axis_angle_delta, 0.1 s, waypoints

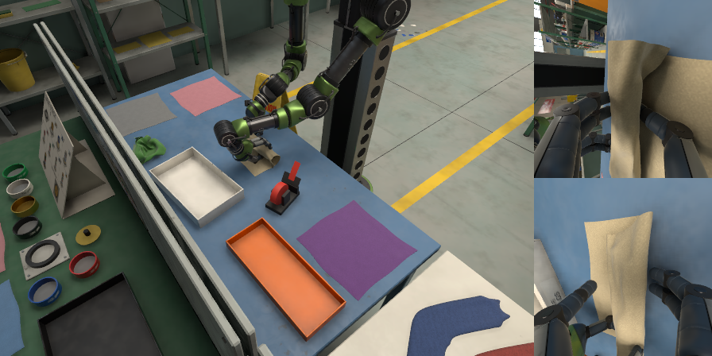R 469 -53 40, 39 -1 -92, -92 1 -39, 72, tips 0 -45 146, 12 44 146, -12 44 147. L 468 68 34, -89 3 -46, 46 1 -89, 20, tips 0 17 145, 12 -19 147, -12 -20 146. Base. Camera 1062 915 944, -40 -57 -72, -80 60 -3

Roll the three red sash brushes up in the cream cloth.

right position: 0.3 0.2 -0.8; rotation: 0.00 1.00 0.03 8.4; gripper: 7.9; thumb: 0.0 -0.4 0.0; index: 0.0 0.4 0.0; middle: 0.0 0.4 0.0
left position: -0.2 0.1 -0.1; rotation: 0.04 1.00 -0.07 0.7; gripper: 0.5; thumb: 0.0 -0.8 -0.3; index: 0.0 0.9 -0.3; middle: 0.0 0.9 -0.3
base: 0.0 0.0 0.0
